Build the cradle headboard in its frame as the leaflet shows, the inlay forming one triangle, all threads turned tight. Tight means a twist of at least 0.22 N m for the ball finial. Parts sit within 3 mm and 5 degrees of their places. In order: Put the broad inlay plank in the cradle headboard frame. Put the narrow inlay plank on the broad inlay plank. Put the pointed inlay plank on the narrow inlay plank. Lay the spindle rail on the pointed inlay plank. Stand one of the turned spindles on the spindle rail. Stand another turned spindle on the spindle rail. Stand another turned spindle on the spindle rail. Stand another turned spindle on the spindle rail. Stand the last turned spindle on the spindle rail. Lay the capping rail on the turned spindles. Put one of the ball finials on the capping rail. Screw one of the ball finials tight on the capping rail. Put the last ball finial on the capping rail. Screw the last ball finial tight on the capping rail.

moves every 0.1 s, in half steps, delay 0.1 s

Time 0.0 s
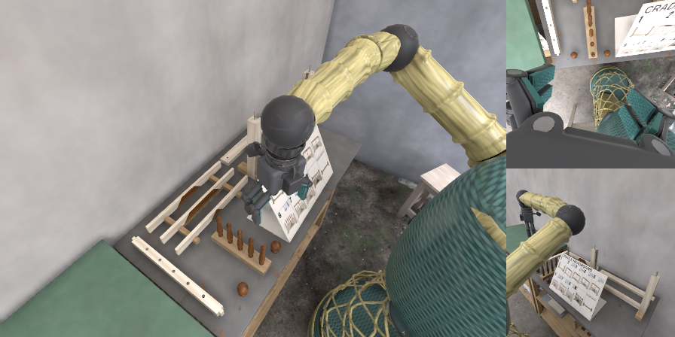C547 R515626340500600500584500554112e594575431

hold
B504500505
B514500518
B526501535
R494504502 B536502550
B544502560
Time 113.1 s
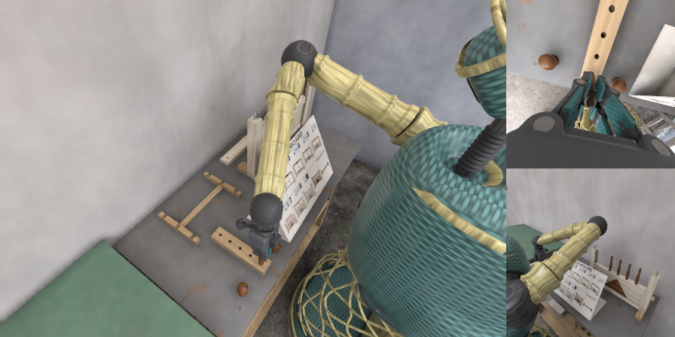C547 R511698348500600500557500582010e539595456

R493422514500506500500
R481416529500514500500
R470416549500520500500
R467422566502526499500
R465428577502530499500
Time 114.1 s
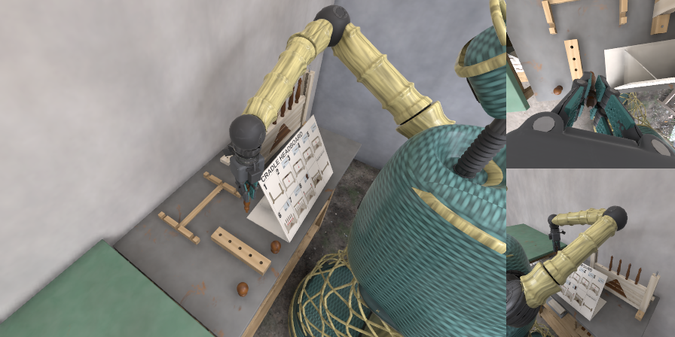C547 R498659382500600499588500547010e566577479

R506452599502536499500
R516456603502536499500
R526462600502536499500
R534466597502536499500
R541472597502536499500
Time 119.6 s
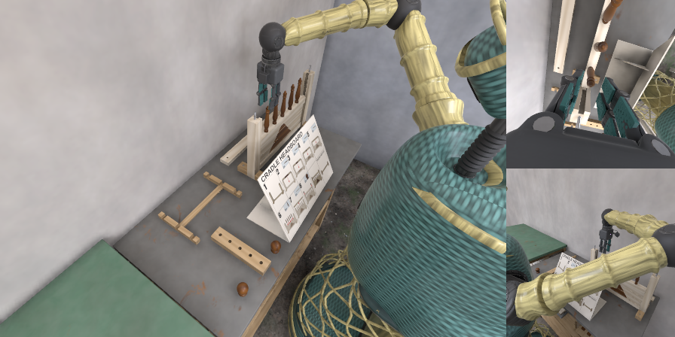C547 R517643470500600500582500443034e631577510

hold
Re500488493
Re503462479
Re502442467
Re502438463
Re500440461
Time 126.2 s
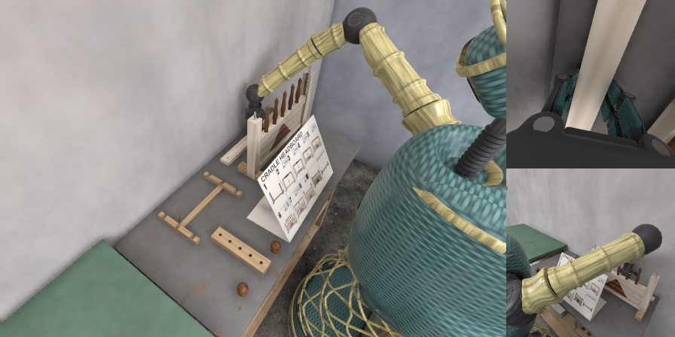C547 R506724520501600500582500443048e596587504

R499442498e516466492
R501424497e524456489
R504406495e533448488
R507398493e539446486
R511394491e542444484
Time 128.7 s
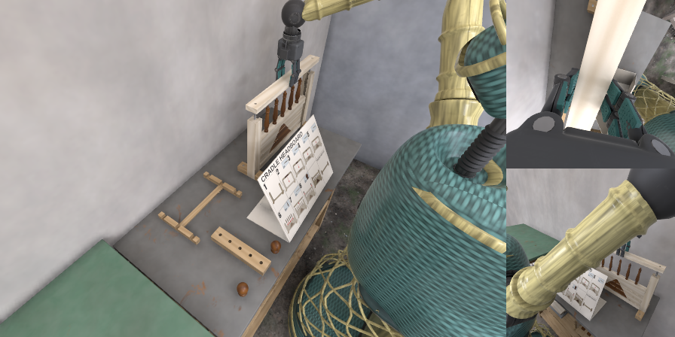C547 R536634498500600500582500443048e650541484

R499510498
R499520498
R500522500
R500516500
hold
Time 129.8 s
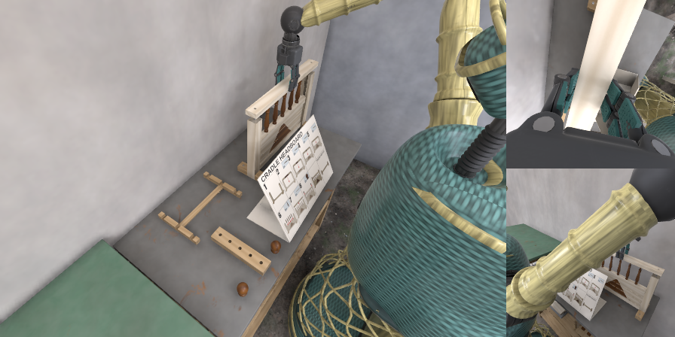C547 R536639498500600500582500443048e649542485

R500510500
R500510500
R499508498
R499508498
R499508498
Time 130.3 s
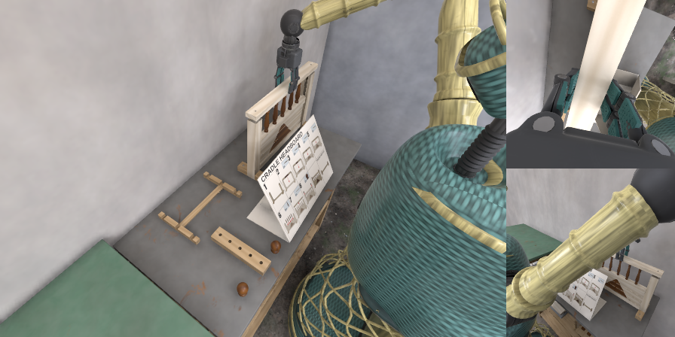C547 R536642498501600500582500443048e648543486

R501508497
R502508499
R500508500
R499508498
R499508498
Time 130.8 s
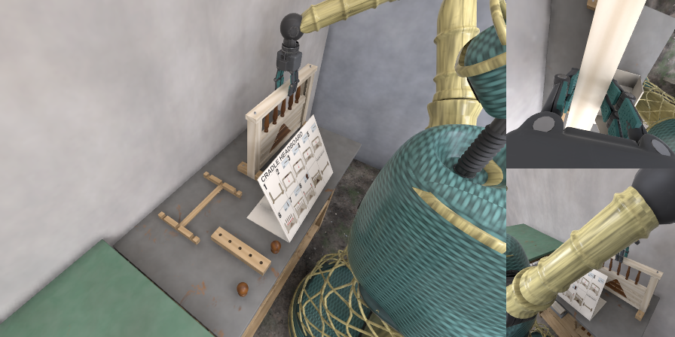C547 R536645498500600500582500443048e647544487

hold
hold
R500502500502500499518
R500500500
hold
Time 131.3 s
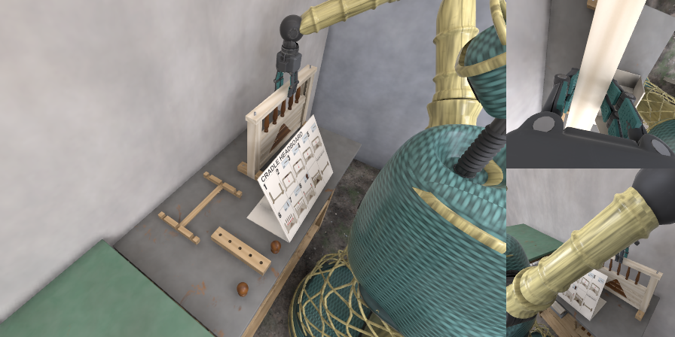C547 R536646498501600501582500443058e647544487

R501492497
R501470497e509490489
R499450491500498500500e512484482
R492452460500494500500e504478478
R483468425500492500500e492476474
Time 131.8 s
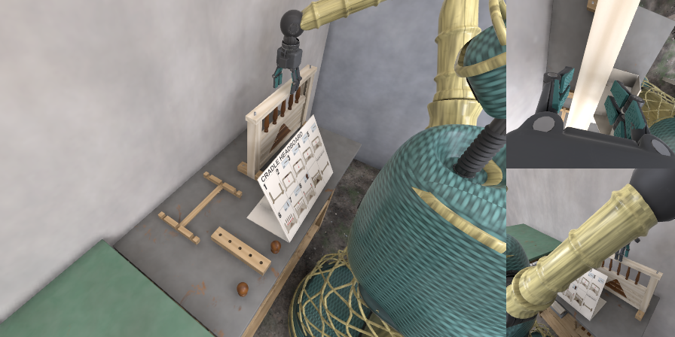C547 R536639496501600501583500444066e648541484

R479482404500490500500e481474472
R478492392500486500500e477478477
R480500391500486500500e476500500
R478504399498488501500e472508509
R485504438e483520521
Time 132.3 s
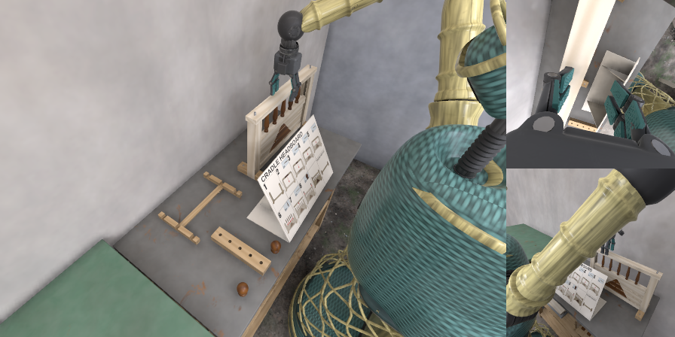C547 R531636472501600502588500452066e644537479

R495502479497498499500e498534537
Re506548549
Re507548550
Re504548545
Re503548544
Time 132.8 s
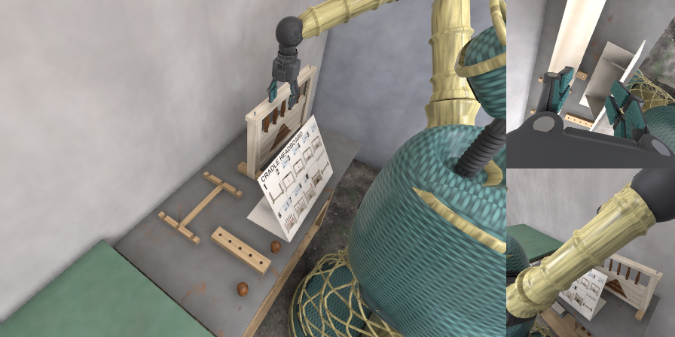C547 R530636464501600501589500455066e642545488

Re501548540
Re500548539
Re498548537
Re497548536
Re496548534
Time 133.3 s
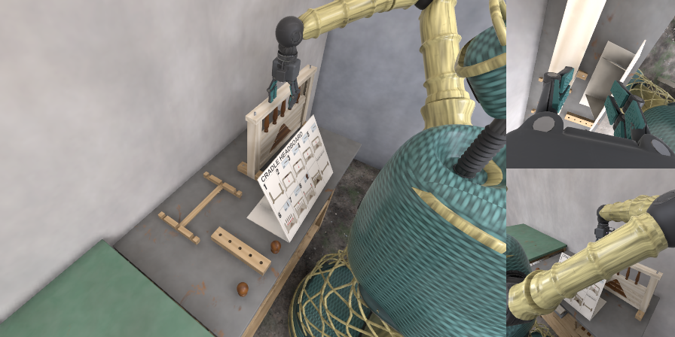C547 R529636464501600501589500455066e642561501

R500500500e497548531
Re496548529
Re493548529
Re492548527
Re491548526
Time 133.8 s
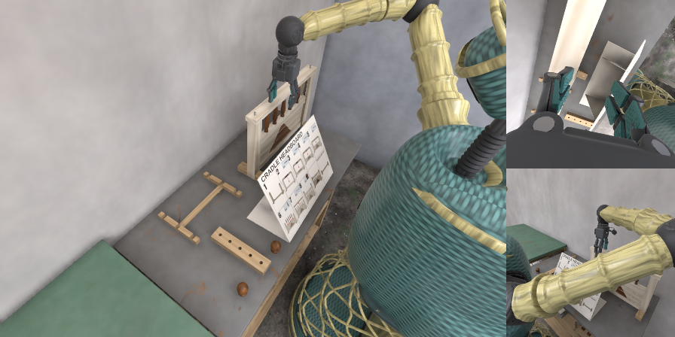C547 R529636464501600500589500455066e641574509

R500500500e492548524
Re491546523
Re490548521
R500502500e489548519
R500502500500500500487e486548519
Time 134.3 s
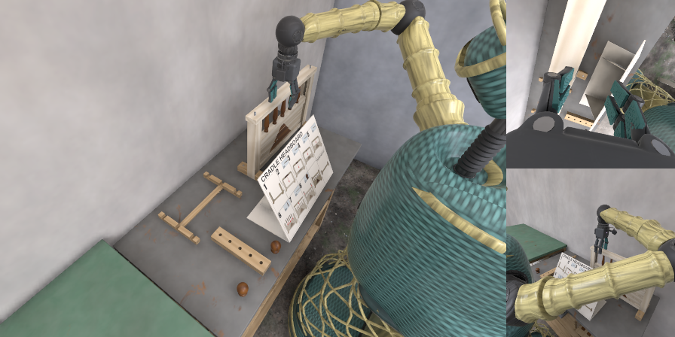C547 R529636464501600500590500455066e638587515

R492504467500496500500e470526508
R481508421500492500500e445496494
R474512392502488499500e428480483
R471514389502486499500e421478479
R472518391500486500500e417482476
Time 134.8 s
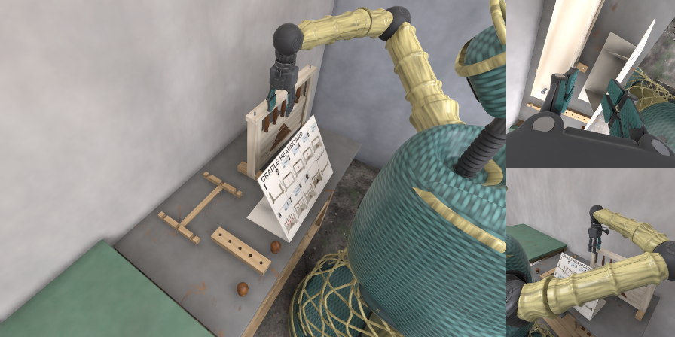C547 R525638447501600501592500462053e623587513

R474522392498486501500
R472524394498486501500
R472526394498486501500
R472532394498486501500
R471536396498486501500e406502460
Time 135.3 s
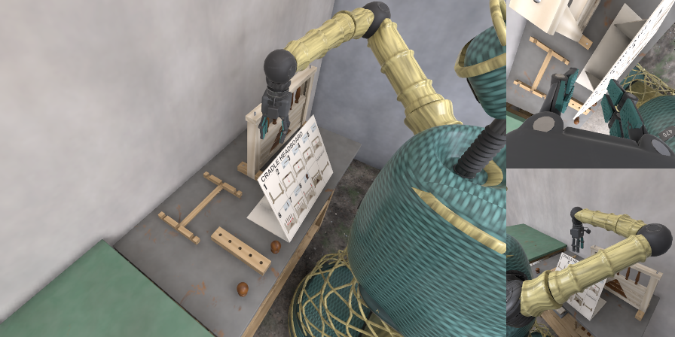C547 R518645418500600501597500474053e599582503

R472538398498486501500
R472540398498486501500
R474542400498486501500
R474544400498486501500
R473548402499486498500e409518440
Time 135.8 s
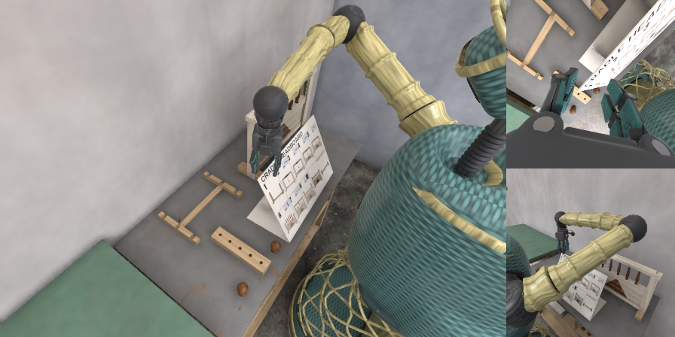C547 R511656391500600501599500487053e573583489

R473550402497486499500e412524437
R474552404498486501500e418524435
R475552406499486503500e421526433
R474554404499486503500e422526427
R475558406498486501500
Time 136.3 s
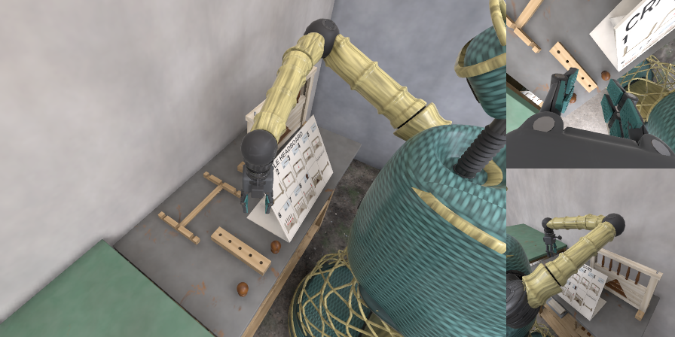C547 R505669364500600501600500500053e550590470

R476560407498488501500
R479562411498488501500
R478566414498486501500
R477570416498486501500
R480576424501488502500
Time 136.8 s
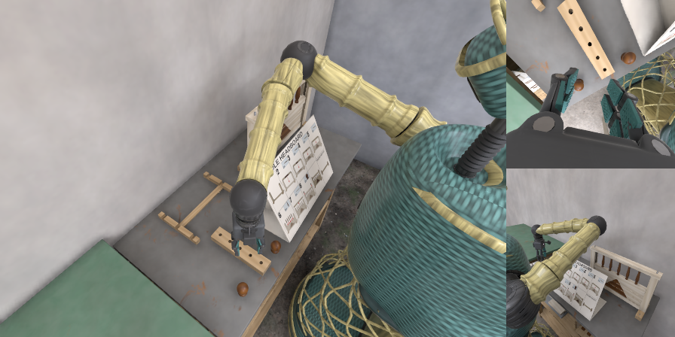C547 R499687340501600501599499513053e533600448

R484580433501490502500
R490574453498492501500
R494560477
R497536495
hold
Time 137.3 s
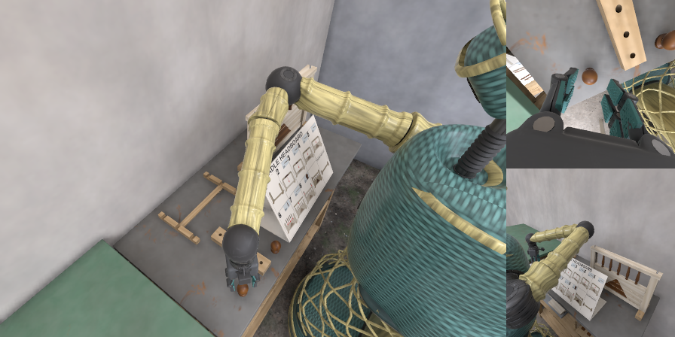C547 R496705327501600501598499520053e526609437

R500502500
hold
hold
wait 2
R499500503
hold
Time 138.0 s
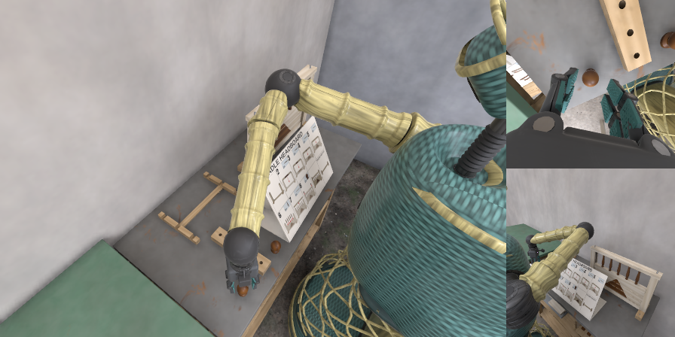C547 R496706327500600501598500519053e526609437

hold
hold
R501520497
R501544497
R501560497
R501562497
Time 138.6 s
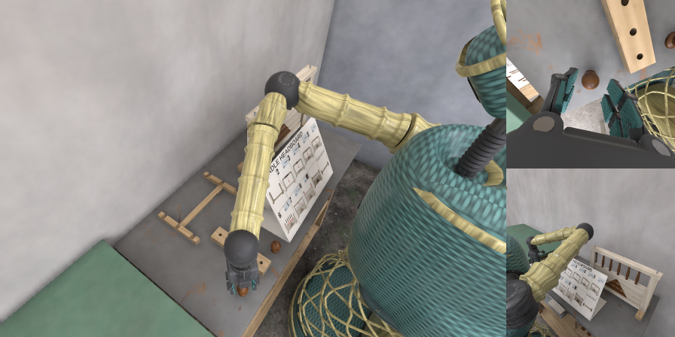C547 R496712327500600501598500519053e524614435

R502552496
R503542498
R500522500
hold
hold
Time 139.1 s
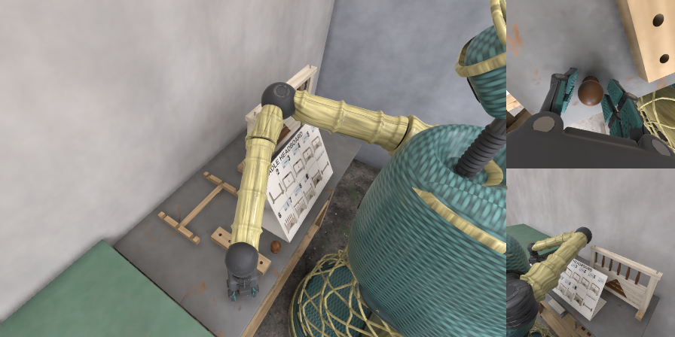C547 R496723326500600501598500519053e523619434

R502498499500500500460
R500500500500500500460
R500500500500500500460
R500500500500500500490
R500500500500500500490
